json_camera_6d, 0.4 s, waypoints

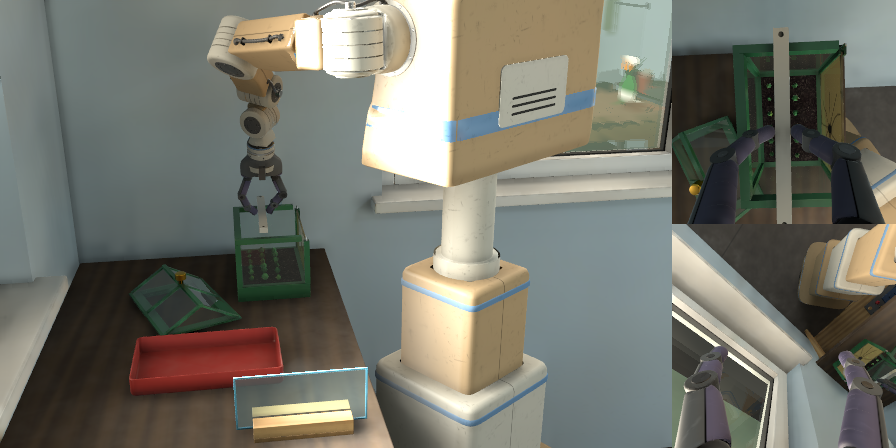R 338 -368 1809, 1 94 34, -66 26 -71, 126, tips 0 -74 146, 0 74 147. L -168 -35 1765, -3 80 60, 99 -6 13, 18, tips 0 16 145, 0 -18 146. Base. Camera 1490, -1 -94 -34
{"right": {"position": [0.338, -0.368, 1.809], "rotation": [0.753, 0.216, -0.621, -0.658, 0.264, -0.705], "gripper": 0.126, "thumb": [0.000, -0.074, 0.146], "index": [0.000, 0.074, 0.147]}, "left": {"position": [-0.168, -0.035, 1.765], "rotation": [-0.138, -0.600, 0.788, 0.990, -0.056, 0.131], "gripper": 0.018, "thumb": [0.000, 0.016, 0.145], "index": [0.000, -0.018, 0.146]}, "base": [0.000, 0.000, 0.000]}

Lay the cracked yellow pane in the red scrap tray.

{"right": {"position": [0.339, -0.368, 1.808], "rotation": [0.753, 0.217, -0.621, -0.658, 0.265, -0.705], "gripper": 0.126, "thumb": [0.000, -0.074, 0.146], "index": [0.000, 0.074, 0.147]}, "left": {"position": [-0.105, -0.038, 1.773], "rotation": [-0.137, -0.598, 0.790, 0.990, -0.057, 0.130], "gripper": 0.029, "thumb": [0.000, 0.023, 0.146], "index": [0.000, -0.023, 0.146]}, "base": [0.000, 0.000, 0.000]}
